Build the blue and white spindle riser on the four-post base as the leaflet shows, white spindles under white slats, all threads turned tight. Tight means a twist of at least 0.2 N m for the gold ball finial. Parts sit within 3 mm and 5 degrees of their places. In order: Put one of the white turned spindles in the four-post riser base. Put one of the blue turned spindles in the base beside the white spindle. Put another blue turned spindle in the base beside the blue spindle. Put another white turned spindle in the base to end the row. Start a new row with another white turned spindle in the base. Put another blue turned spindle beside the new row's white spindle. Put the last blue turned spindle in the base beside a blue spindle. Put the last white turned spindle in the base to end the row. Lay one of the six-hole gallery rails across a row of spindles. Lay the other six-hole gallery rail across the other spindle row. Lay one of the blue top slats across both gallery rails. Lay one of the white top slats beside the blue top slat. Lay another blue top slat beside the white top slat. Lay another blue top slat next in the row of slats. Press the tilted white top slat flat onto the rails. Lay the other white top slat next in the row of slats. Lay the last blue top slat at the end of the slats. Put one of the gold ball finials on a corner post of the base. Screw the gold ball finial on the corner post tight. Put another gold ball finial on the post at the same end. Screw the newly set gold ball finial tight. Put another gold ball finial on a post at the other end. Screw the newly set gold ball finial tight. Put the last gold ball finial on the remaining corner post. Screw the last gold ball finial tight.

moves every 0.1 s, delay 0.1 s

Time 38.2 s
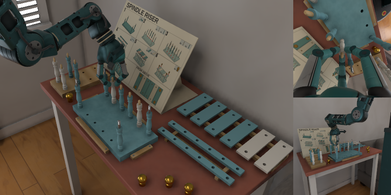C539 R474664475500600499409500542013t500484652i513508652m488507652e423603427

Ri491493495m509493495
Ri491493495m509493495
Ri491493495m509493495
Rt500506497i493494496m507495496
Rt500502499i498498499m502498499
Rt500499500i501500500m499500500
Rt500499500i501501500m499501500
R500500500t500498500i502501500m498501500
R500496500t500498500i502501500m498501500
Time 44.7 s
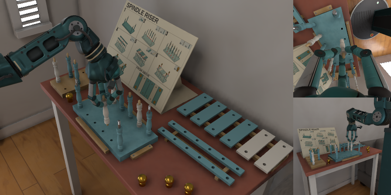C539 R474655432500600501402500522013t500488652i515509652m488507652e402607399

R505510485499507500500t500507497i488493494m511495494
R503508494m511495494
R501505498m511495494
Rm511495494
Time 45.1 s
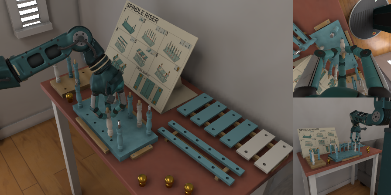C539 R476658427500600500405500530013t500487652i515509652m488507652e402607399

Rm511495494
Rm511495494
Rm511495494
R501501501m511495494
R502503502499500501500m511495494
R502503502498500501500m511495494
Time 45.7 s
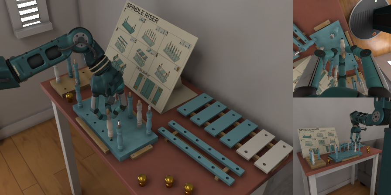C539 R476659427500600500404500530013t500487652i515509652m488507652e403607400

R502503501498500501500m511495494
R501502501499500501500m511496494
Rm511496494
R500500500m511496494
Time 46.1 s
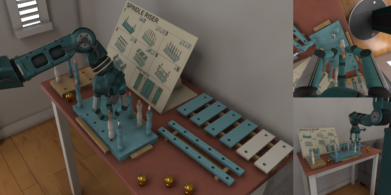C539 R477660427498600497404499530013t500487652i515509652m488507652e404607400

Rm511496494
Rm511496494
R500500499m511496495
R500501499499500500500m511496495
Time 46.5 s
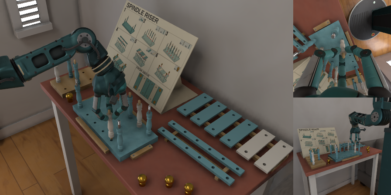C539 R477660427498600498404499530013t500487652i515509652m488507652e404607400

R500503499m511496495
R500504500i488493493m511496494
R500506500m511496494
R500507500m511496494
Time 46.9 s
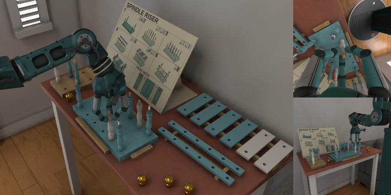C539 R477661427498600497404499530013t500487652i515509652m488507652e404607400

R500508500m511496495
R500507500m511496495
Rm511496495
Rm511496495
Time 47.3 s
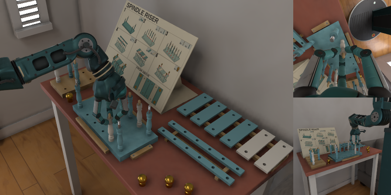C539 R477664427498600497404499530013t500487652i515509652m488507652e404607400

Rm511496495
Rm511496495
Rt500506497i491495495m509497496
Rt500502499i497498499m503499499
Rt500499500i501500500m499500500
Rt500499500m499501500
R500500500t500498500i501501500m498501500
R500496500t500497500i502501500m498501500
R500489500t500492500i505503500m495503500
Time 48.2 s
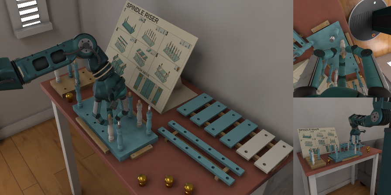C539 R477664427498600497404499530017t500485652i517510652m486508652e404607400

R500478500t500488500i509505500m491505500
R499470502i507504500
R496467508500498501500i503502500
R492469515500495501500
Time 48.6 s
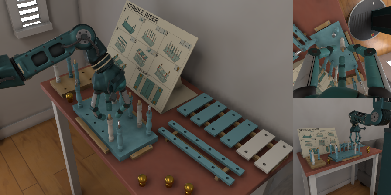C539 R476654428498600497404499529037t500474652i524514652m478513652e405607401

R488478525500491500500
R483487533500489500500
R479496540501486500500
R477502545501484500500
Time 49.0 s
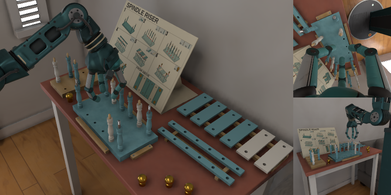C539 R470646439499600496401500516038t500473652i524514652m477513653e407608402

R475505547501484500500
R475505548501484501500
R476505548502484501500
R476504548502484501500
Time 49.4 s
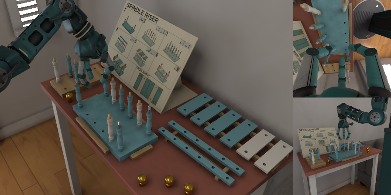C539 R459647459500600497400500492038t500473652i524514652m477513653e410607406

R475504548501484500500
R475505548501484500500
R476505547502484501500
R476504547502484501500
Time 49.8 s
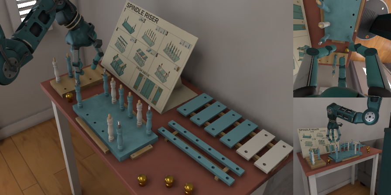C539 R449649480501600498405500468038t500473652i524514652m477513653e412606416

R477506545502485501500
R479508542502486501500
R483510534501489500500
R487510524501491500500
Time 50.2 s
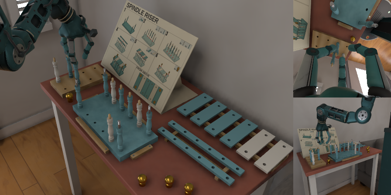C539 R439652499500600499414500448038t500473652i524514652m477513653e412604427

R492510514
R497508506501498500500
R499505502
hold
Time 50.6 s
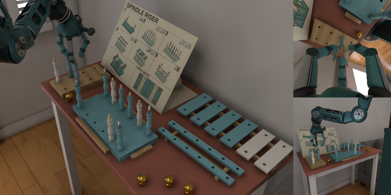C539 R436656504500600500418500443038t500473652i524514652m477513653e412603429

hold
hold
R501503500t500505500i496498500m504497500
R501507500500500501500
R501513500t500505500i496498500m504497500
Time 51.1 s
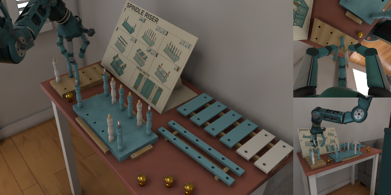C539 R436657504500600500418500443034t500475652i523513652m478512653e412603429

R501516500t500505500i496498500m505497500
R501515500t500505500i496498500
R500510500t500505500i496498500m505497500
R500505500500499500500t500505500i496498500m505497500
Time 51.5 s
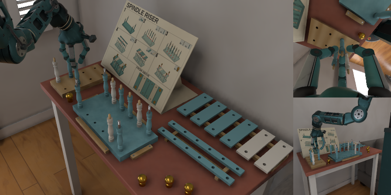C539 R436664504499600500418499443022t500481652i518510652m484509653e412603429

Rt500505500i496498500m505497500
Rt500505500i496498500m505497500
Rt500501499i499499499m502499499
Rt500504498i494497497m506496496
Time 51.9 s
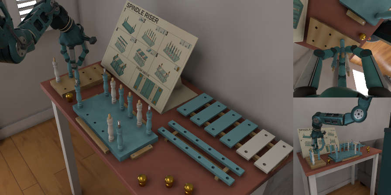C539 R436664504499600500419500442015t500485653i516509653m487507654e412603429

R500499500t500507496i490494495m510494494
R500495500t500509496i489493494m511493493
R500489499
R501482497500501500500
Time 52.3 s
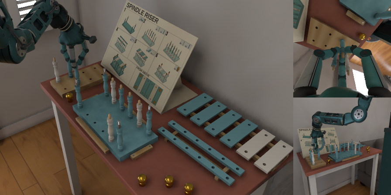C539 R436662504500600500419500442013t500486652i515508652m488507652e412603429

R502476495500503500500
R506475488500505500500
R510478479500508500500
R514487469500512500500
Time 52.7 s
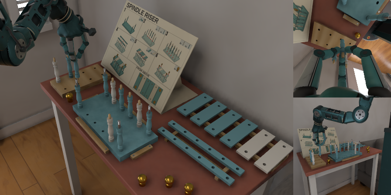C539 R439652499500600501414500448013t500486652i515508652m488507652e412604425

R518495462499515500500
R520500457499517500500
R520502456500517500500
R521503456500517500500
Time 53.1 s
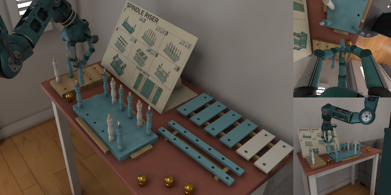C539 R447651481499600501405500470013t500486652i515508652m488507652e411607414

R521502456499517499500
R521502455499518499500
R520503455499518500500
R521503456499517500500
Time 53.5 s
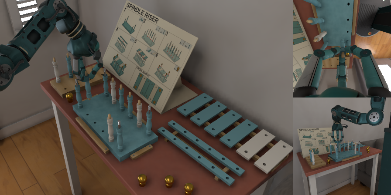C539 R456652462500600501400500496013t500486652i515508652m488507652e409608404

R521503456499517499500
R519505458499517499500
R518507461499515500500
R515509469499512500500
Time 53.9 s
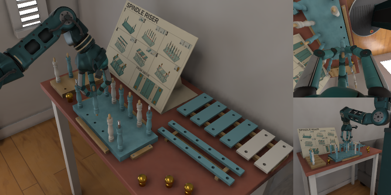C539 R465654444500600501402499521013t500486652i515508652m488507652e404607399

R510510477499509499500m510495495
R506510487500505499500
R503508494500502500500
R501505498499501500500
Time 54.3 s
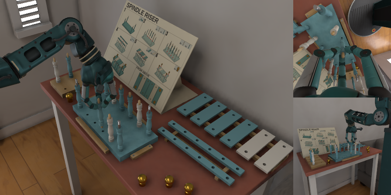C539 R468658437500600501404500529013t500486652i515508652m488507652e403607398

hold
hold
hold
R501501501
R501502501499500500500
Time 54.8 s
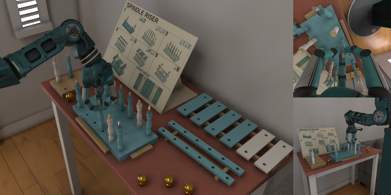C539 R468659437500600500405500530013t500486652i515508652m488507652e403607398

R501502502
R501502502499500500500
R501502501499500500500
hold
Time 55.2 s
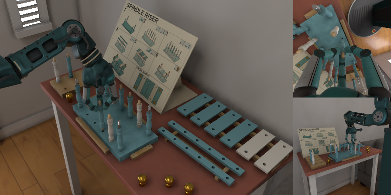C539 R468660438500600498405500530013t500486652i515508652m488507652e404607399

hold
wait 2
R500501500
R500503500
R500504499
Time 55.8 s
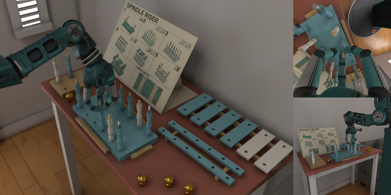C539 R468660438500600498405500530013t500486652i515508652m488507652e404607399

R500506499
R500508500
R500508500
R500506500
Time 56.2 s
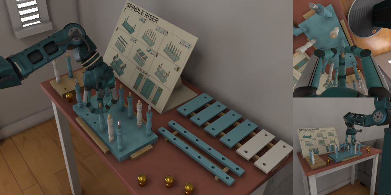C539 R468663437500600498405500530013t500486652i515508652m488507652e404607399

R500503500
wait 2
Rt500504498i495496497m505498498
Rt500501500i499500500m501500500
Rt500499500i501500500m499500500
Rt500498500i501501500m499501500
R500495500t500498500i502501500m498501500
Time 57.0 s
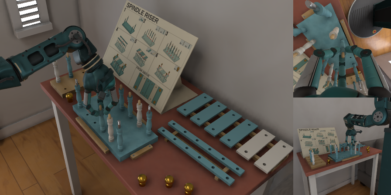C539 R468664437500600498405500530016t500485653i516509653m487508653e404607399

R500489500t500497500i502501500m498501500
R500479501t500491500i507504500m492505500
R499470502t500490500i508504500m491505500
R496467508499498501500t500492500i505503500m492505500
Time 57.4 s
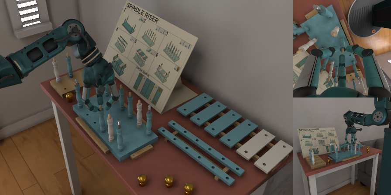C539 R468656438500600498405501530030t500477653i522512652m481511653e404607399

R492469516499497501500
R487478526500495500500
R482488534501493500500
R478497541500492501500
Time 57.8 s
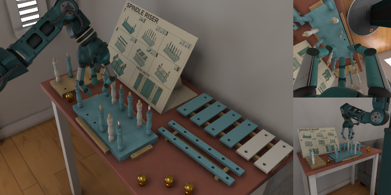C539 R463646448500600498403501523038t500473653i524514653m476514653e408608402

R476502546500492501500
R475504548501491501500
R475505548501491500500
R475505548501491500500
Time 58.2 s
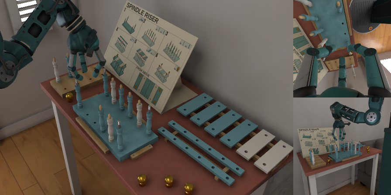C539 R452647468501600498401501510038t500473653i524514653m476514653e411607412

R475504548501491501500
R475504548501491501500
R475504548501491501500
R475504548501490501500
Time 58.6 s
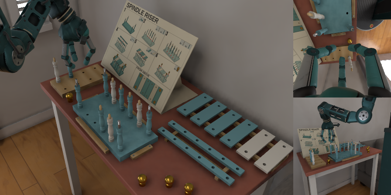C539 R442649486501600498400500498038t500473653i524514653m476514653e412605422

R476504547502491500500
R477506545502491500500
R478508542501492501500
R482509534501494501500
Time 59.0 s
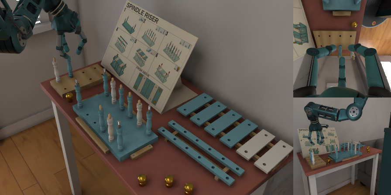C539 R432651506500600499401500484038t500473653i524514653m476514653e410600437

R487510525501495500500
R492510514
R497508506501499500500
R499504502
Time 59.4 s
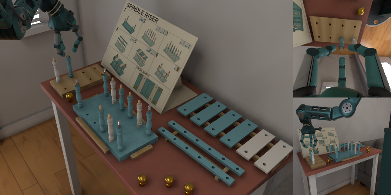C539 R427656516500600500402500479038t500473653i524514653m476514653e408596446

hold
R500500500
hold
R500501500t500503500i498499500m503498500
R501504500t500505500i496497500m505497500
